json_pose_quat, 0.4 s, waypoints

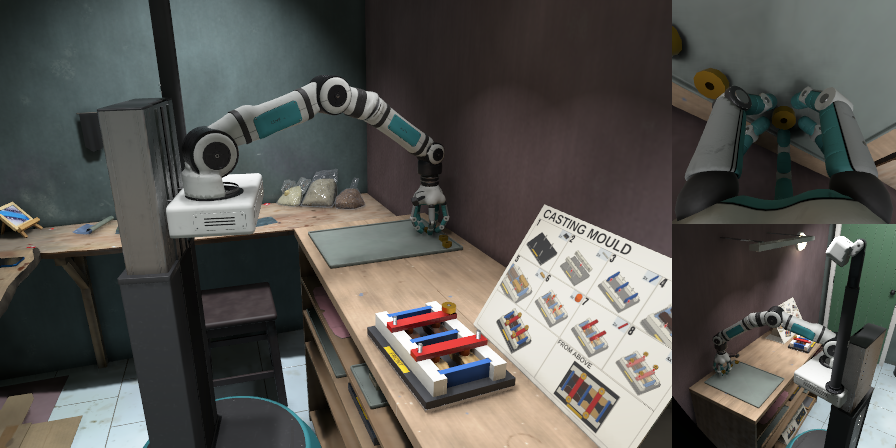R 691 289 22, 1 0 -100, 9 100 0, 38, tips 0 -27 147, 26 -9 147, 16 22 147, -16 22 146, -26 -8 147. Base. Camera 295 -1234 584, 6 94 -33, 100 -7 -3
{"arm": {"position": [0.691, 0.289, 0.022], "rotation": [0.003, 0.043, 0.999, -0.001], "gripper": 0.038, "thumb": [0.000, -0.027, 0.147], "index": [0.026, -0.009, 0.147], "middle": [0.016, 0.022, 0.147], "ring": [-0.016, 0.022, 0.146], "little": [-0.026, -0.008, 0.147]}, "base": [0.000, 0.000, 0.000]}

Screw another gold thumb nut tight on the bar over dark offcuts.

{"arm": {"position": [0.691, 0.289, 0.023], "rotation": [0.005, 0.046, 0.999, -0.002], "gripper": 0.028, "thumb": [0.000, -0.021, 0.147], "index": [0.021, -0.007, 0.147], "middle": [0.013, 0.018, 0.147], "ring": [-0.013, 0.018, 0.146], "little": [-0.021, -0.007, 0.147]}, "base": [0.000, 0.000, 0.001]}
